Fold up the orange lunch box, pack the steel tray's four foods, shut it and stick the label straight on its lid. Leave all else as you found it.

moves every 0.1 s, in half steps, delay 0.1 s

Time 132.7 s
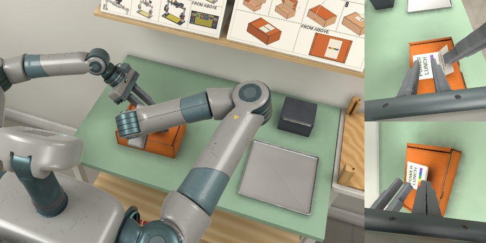C550 R475763462517580558477560423000e545688422 L478760475568571479471500404027e349719479

R499498497500500500512 L507540494
L502526496
hold
hold
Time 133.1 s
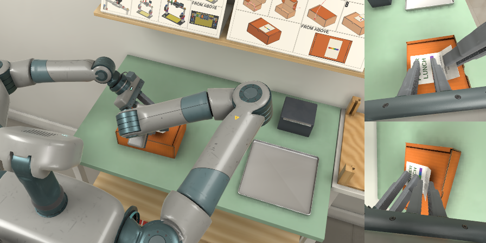C550 R475764462517581557477559423012e545688422 L481767474568570480471500404027e351722479

hold
hold
hold
hold
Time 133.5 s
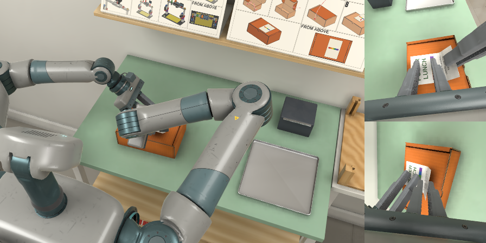C550 R475763462517581557477559423012e545688422 L481767474569570480471501404027e350722479

R498488490
R497476483
R494468478
R501464474 L497510497
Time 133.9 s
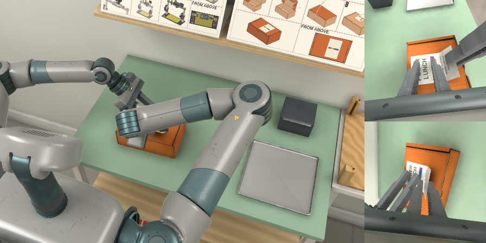C550 R474762461517581557477559423012e545687422 L481767474569570480471501404027e350722479

R537456466497500501500 L498494495
R581450461496498505540e591466413 L498478495
R613458467485494513540e641474364 L501474494
R626470477476490524540e662500331 L502474490
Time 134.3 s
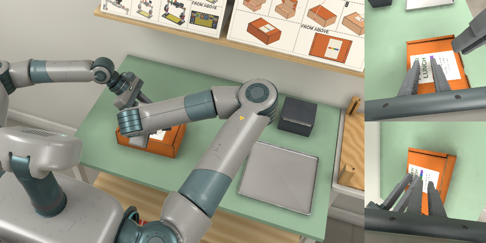C550 R479756456516581556477558422017e550682417 L481766474568570480471500404027e350722479

R631480486468488532540 L491486465
R635486492464486537540 L482496437
R638486495461486539514 L480508436
R636486495461484539500 L484516456
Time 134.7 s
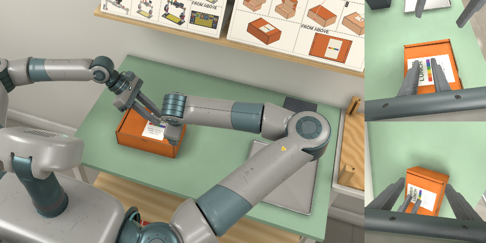C550 R500752453501590543474541413097e576684389 L480763470568571480471500404027e349720479

R603486495471488531500 L492524479
R560492498 L497530492
R522496499495496507500 L497524497e504508500
Le500504500
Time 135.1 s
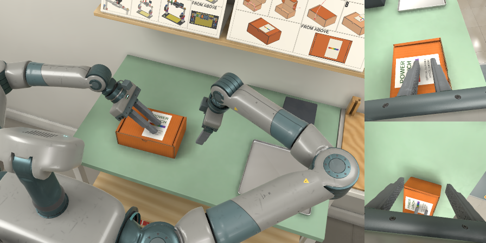C550 R518750453481595525475520405100e586691372 L478767464568571480472500404027e347721479

R499498497
hold
hold
hold
hold
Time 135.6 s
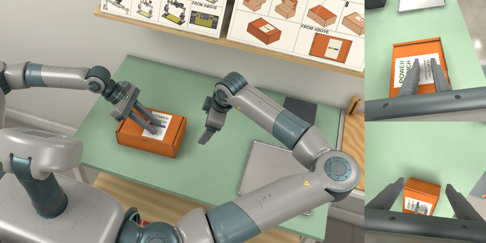C550 R519750453480595525475520405100e586692371 L478767464569570480471501404027e347721478

R497498501
hold
R497498501
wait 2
L481466503
L459426508499500506500
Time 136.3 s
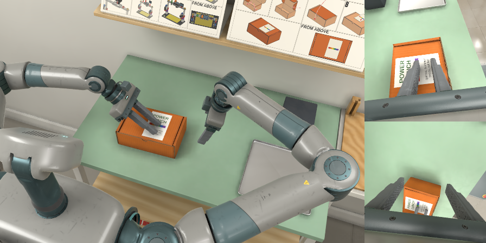C550 R519750453480595525476520405100e586692371 L478767464569570480471501404027e347721478

L420406522501500507500
L383420527502500510540e412446472
L356444535503500512540
R496498498 L346456537502500514540
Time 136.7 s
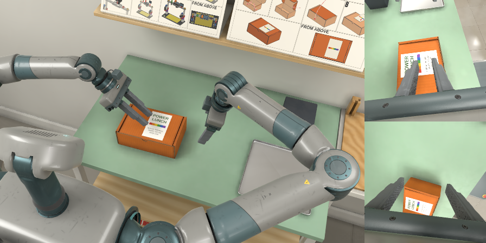C550 R519750453480595525476519405100e586692371 L468756467566572481472500404047e339714476

L342462540504502515533
L340464541504502515500e397472441
Re498496504 L340464541504502515500
L348466538502500514500
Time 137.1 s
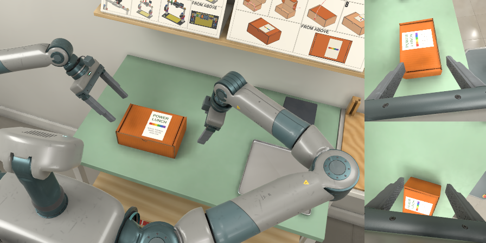C550 R519750453480595525475519405100e586692371 L443749474561578483471501404100e320709468

L390474526501500512500
L438488512
L476496505
hold
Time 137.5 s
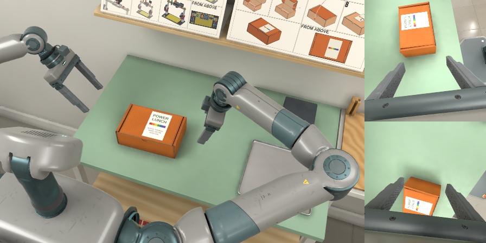C550 R518750453480595525476520405100e586691371 L424745479556581484472500404100e308706459

hold
hold
hold
hold
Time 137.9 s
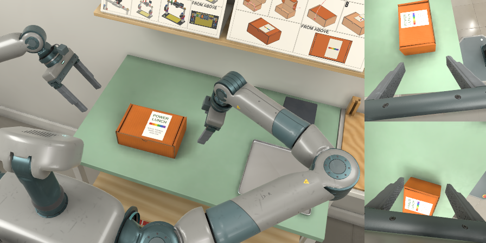C550 R519750453480595525476519405100e586691371 L423745479555582483471500404100e308706459

hold
hold
hold
hold
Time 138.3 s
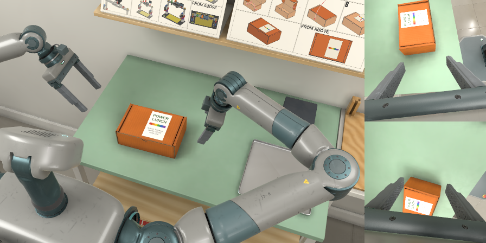C550 R519750453480595525476519405100e586691371 L423745479555582483471500404100e308706459

hold
hold
hold
hold
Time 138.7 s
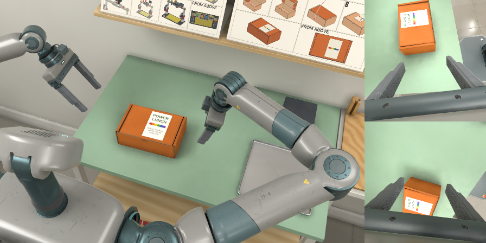C550 R519750453480595525476519405100e586691371 L423745479555582483471500404100e308706459

done
